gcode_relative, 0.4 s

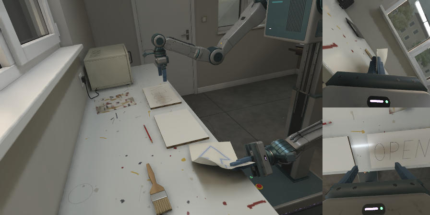R 725 -239 184, 0 0 -100, 0 -100 0, 110. L 654 448 69, 98 15 11, 0 -63 78, 2. Camera 949 892 565, -15 -88 -45, -97 22 -11

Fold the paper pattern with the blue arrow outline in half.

T1 G91 G1 X0.0 Y0.1 Z0.0
T2 G91 G1 X-0.8 Y-4.4 Z3.3 A3.2 B-0.2 C0.0 S0.3
